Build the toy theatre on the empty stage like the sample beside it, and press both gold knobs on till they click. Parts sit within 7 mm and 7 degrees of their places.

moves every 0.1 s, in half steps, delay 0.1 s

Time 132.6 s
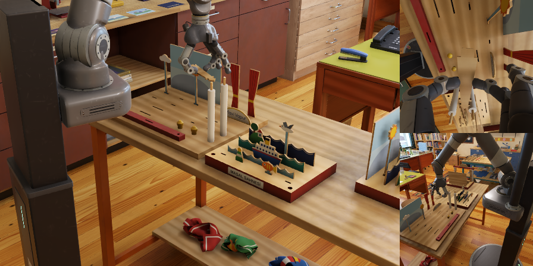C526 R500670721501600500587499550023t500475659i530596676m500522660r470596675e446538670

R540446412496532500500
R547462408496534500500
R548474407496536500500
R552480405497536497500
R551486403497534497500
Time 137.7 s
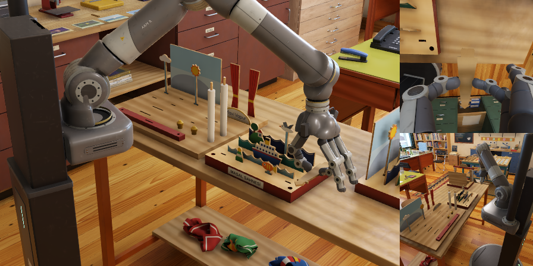C526 R576693580504599489573489432023t500475659i530596676m500522660r470596675e494582630

R500536500e498536501
R500536500e498538501
R498538501e498540501
R501542502e498540501
R500540500e500540500
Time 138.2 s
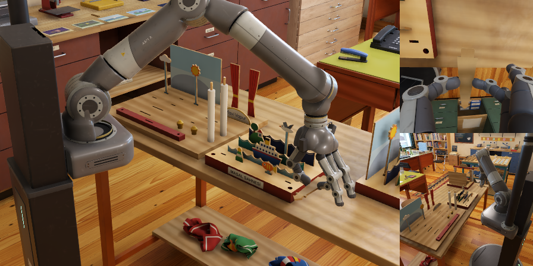C526 R576704580504599489573489432023t500475659i530596676m500522660r470596675e494593630

R500540500e500540500
R500540500e500540500
R500538500e498538501
R500538500e498538501
R500538500e498538501
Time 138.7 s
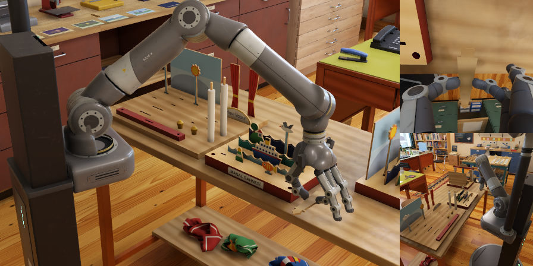C526 R576715580504599489573489432023t500475659i530596676m500522660r470596675e494604630

R500536500e498538501
R500528500e496534502
R500518500e496526500
R500508500
hold
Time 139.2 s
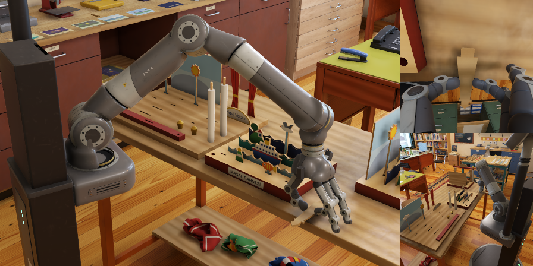C526 R576724580505599489573489432023t500475659i530596676m500522660r470596675e494614630

hold
hold
hold
R500502500t500516491i500499500m500477488r500499501
R501510502499502498500
R501516502
